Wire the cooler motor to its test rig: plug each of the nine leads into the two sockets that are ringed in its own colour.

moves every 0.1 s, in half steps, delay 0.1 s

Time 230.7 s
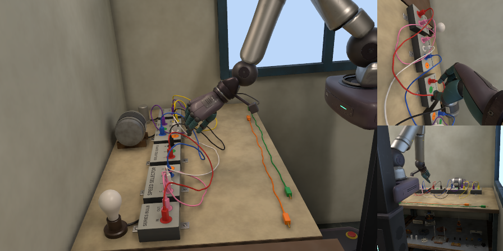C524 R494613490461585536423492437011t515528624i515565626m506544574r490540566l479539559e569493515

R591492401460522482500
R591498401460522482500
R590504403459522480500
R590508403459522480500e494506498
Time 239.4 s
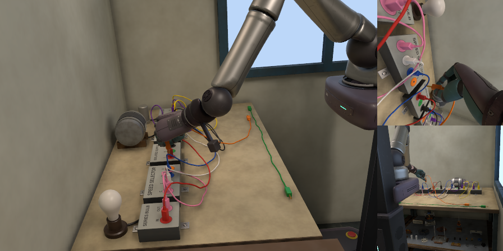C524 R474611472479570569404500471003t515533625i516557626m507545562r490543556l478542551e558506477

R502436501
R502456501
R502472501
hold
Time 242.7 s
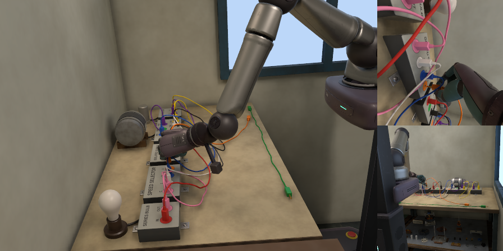C524 R473625472472566569405490471002t514533625i516557626m507545562r490543556l478542551e553516472

R502508501
hold
Rt503518495i503481493
Rt504521493i504478491
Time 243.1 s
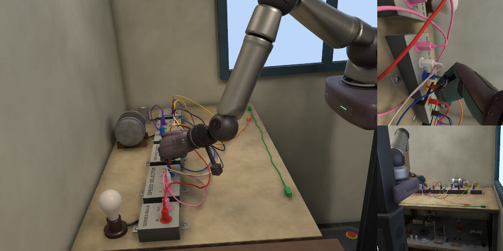C524 R473626472472566570405490471002t513534625i516557626m507545562r490543556l478542551e553517471

Rt504523491i504475489
Rt505526490i506472487
Rt505529488i506469485
R503498503t506531486i507467483
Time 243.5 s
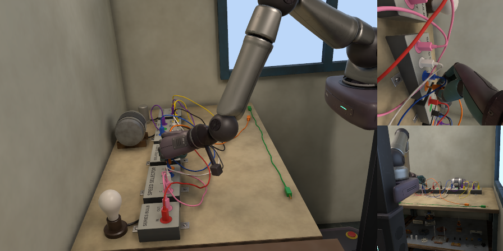C524 R473626472472566570405490471001t513534624i516557627m507545562r490543556l478542551e553517471

R503488503i507467483
R503482503
R503478503t505528489i506470486
R503482503t504520493i504478491
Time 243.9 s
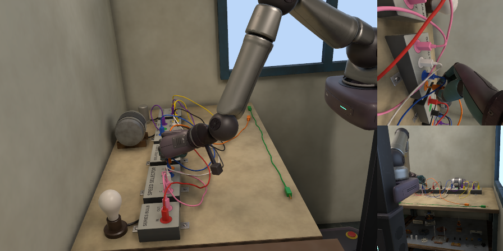C524 R473625472472566570405490471001t513535624i516557627m507545562r490543556l478542551e553516472

Rt503516495i503482493
hold
hold
hold
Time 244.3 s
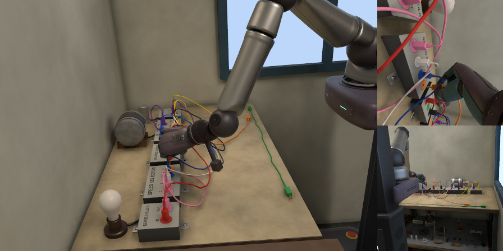C524 R474623472472566569405490471002t513534625i516557626m507545562r490543556l478542551e554514472

R503500500496500507500
R504504498491500513500
R504508498490500515500
R504512501492500512500
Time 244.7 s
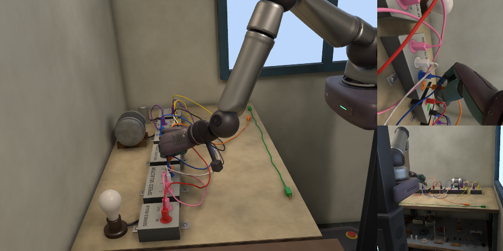C524 R474624472471567568405487472002t513534625i516557626m507545562r490543556l478542551e554515472

R502512501
R502512501
hold
hold
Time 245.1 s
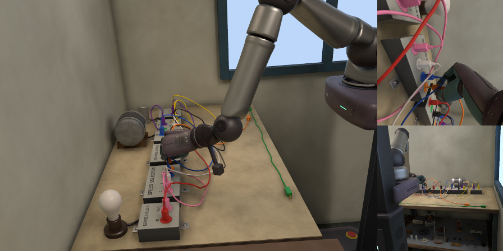C524 R474626472467568566406482472002t513534625i516557626m507545562r490543556l478542551e553516471

R503500500
R504498501
hold
R505498504
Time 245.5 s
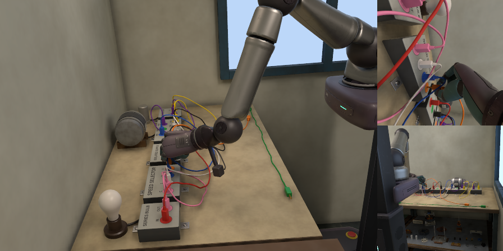C524 R474626472467567566406481472002t513534625i516557626m507545562r490543556l478542551e553517471

R502498504
R500498506
R499498504
R499498502
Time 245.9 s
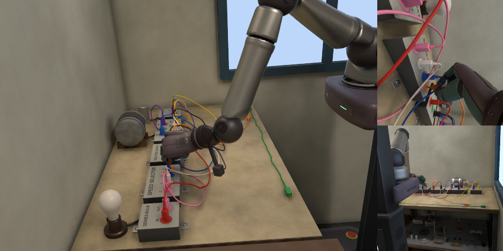C524 R474626472467567566406481472002t513534625i516557626m507545562r490543556l478542551e553517471

R500502500
R503504500
hold
hold
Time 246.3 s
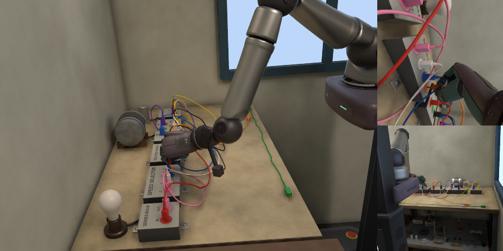C524 R474627472467567566406481472002t513534625i516557626m507545562r490543556l478542551e553517471

hold
hold
R502506501t504519494i504480493
R503512503i504480492
R504518501i502479492
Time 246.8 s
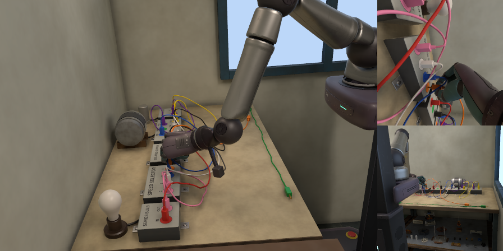C524 R474627472467567566406481472001t513535625i521557627m507545562r490543556l478542551e553517471

R509524502t505521492i496477490
R511526502t507523491i493477489
R515526505t508525489i494473486
R511524509t511529487i503466482
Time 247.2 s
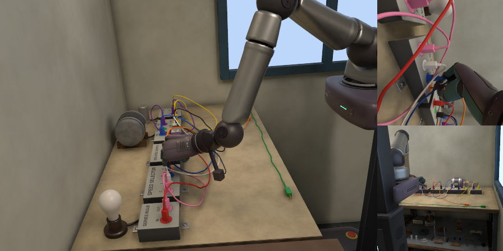C524 R474629471467567566406480472000t507538623i520557627m507545562r490543556l478542551e552519470

R511526512t513532485i506462479
R509528511t514533484i507461478
R509528508
R512528508t515532485
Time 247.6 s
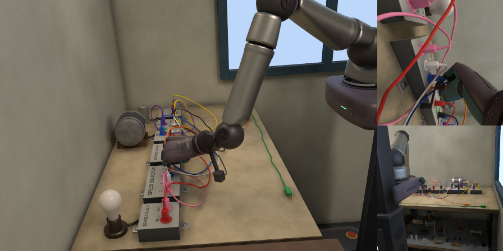C524 R474630471466568565406479472000t503539622i517557627m507545562r490543556l478542551e551520470

hold
R509516508
R505506510
R502504510
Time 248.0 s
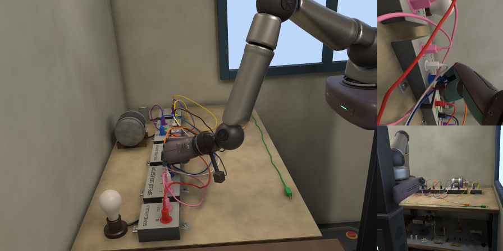C524 R474630471466568565406479472000t502539622i516557627m507545562r490543556l478542551e551520470

hold
hold
hold
R505502507500500503500
R505498504498500509500
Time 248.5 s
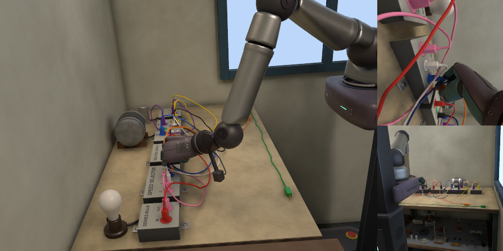C524 R474630471466568565406480472000t503539622i516557627m507545562r490543556l478542551e551520470

R506498502497500513500
R507498504495500515500
hold
R506498505499500507500
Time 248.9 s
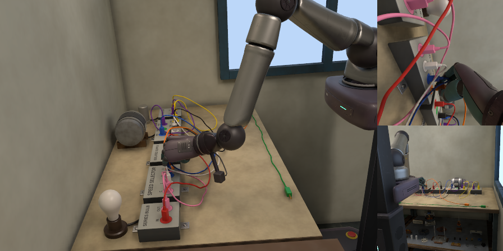C524 R474630471463567564407474473000t503539622i517556627m507545562r490543556l478542551e551520469

hold
hold
hold
R503496505502500494500t515530487i506464481
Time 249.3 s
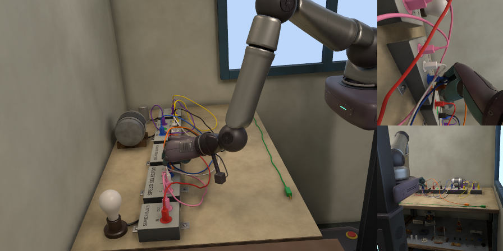C524 R474630471461567563408471473000t503539622i517556627m507545562r490543556l478542551e551521469

R503494505504500490500t514525491i505469486
R503494505505500488500t514521493i504473488
R505492507506498487500t513519495i503475490
Rt513518495i503477491
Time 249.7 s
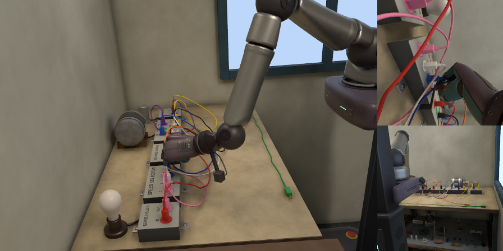C524 R474629471464567564407476473000t504537623i517556627m507545562r490543556l478542551e552520470

Rt512517495i503479492
R503496505t511517495
R502496504500500500500i504480493
Rt511517496
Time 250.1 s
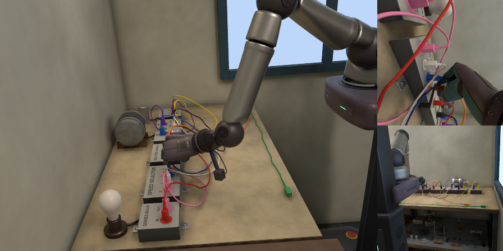C524 R474629471466568565406480472000t506535624i516556627m507545562r490543556l478542551e552519470

Rt510516496i503481493
hold
Ri497481493
hold
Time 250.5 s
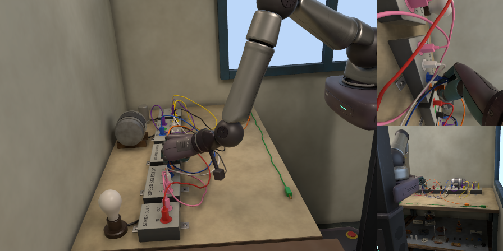C524 R474629471466567566406480472001t506535624i516557627m507545562r490543556l478542551e552519470

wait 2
R503500503
R503502503
R504504501
R504506501
R504508501
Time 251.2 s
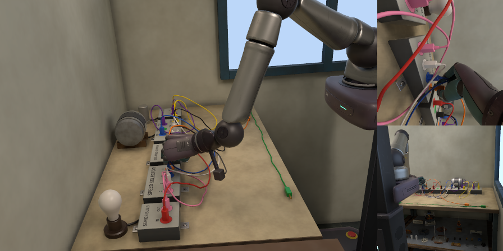C524 R474629471466567566406480472001t506535624i516557627m507545562r490543556l478542551e552519470

R505510504
R505512504
R505514504t510515496
R505516504
